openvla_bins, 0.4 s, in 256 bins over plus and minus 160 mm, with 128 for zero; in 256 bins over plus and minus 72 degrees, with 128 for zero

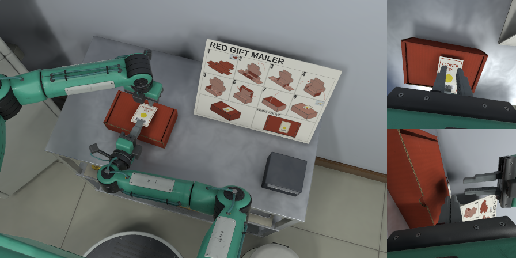R -178 -14 1239, 34 -79 52, 8 -52 -85, 0. L -153 -92 1236, 0 34 94, 94 32 -11, 20. Base. Camera 1263, 1 -35 -94

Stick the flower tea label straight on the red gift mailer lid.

129 128 127 128 128 128 0 129 127 128 128 128 128 47 128 128 128
